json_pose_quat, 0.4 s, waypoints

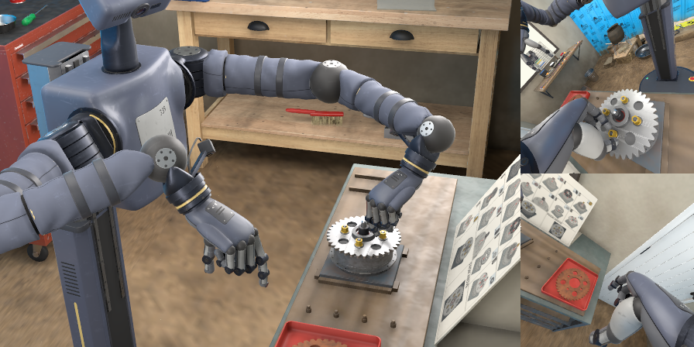R 460 -323 1102, 0 0 -100, 100 0 0, 56, tips 15 -1 125, 15 95 126, 6 44 74, -10 40 65, -22 39 59. L 588 82 972, 0 1 -100, 62 79 1, 8, tips 17 -30 125, 16 -62 125, 7 -45 63, -10 -42 56, -22 -42 51. Base. Camera 939 -1207 1826, -38 79 -48, 91 42 -4
{"right": {"position": [0.460, -0.323, 1.102], "rotation": [0.001, 0.707, 0.707, 0.002], "gripper": 0.056, "thumb": [0.015, -0.001, 0.125], "index": [0.015, 0.095, 0.126], "middle": [0.006, 0.044, 0.074], "ring": [-0.010, 0.040, 0.065], "little": [-0.022, 0.039, 0.059]}, "left": {"position": [0.588, 0.082, 0.972], "rotation": [0.002, -0.327, -0.945, -0.004], "gripper": 0.008, "thumb": [0.017, -0.030, 0.125], "index": [0.016, -0.062, 0.125], "middle": [0.007, -0.045, 0.063], "ring": [-0.010, -0.042, 0.056], "little": [-0.022, -0.042, 0.051]}, "base": [0.000, 0.000, 0.000]}

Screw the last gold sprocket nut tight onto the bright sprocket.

{"right": {"index": [0.015, 0.096, 0.126], "middle": [0.006, 0.044, 0.073], "ring": [-0.010, 0.040, 0.066], "little": [-0.021, 0.038, 0.059]}, "left": {"position": [0.587, 0.082, 0.973], "rotation": [0.000, 0.072, -0.997, -0.004], "gripper": 0.009, "thumb": [0.016, -0.029, 0.125], "index": [0.015, -0.063, 0.125], "middle": [0.007, -0.042, 0.068], "ring": [-0.010, -0.041, 0.062], "little": [-0.021, -0.039, 0.056]}}
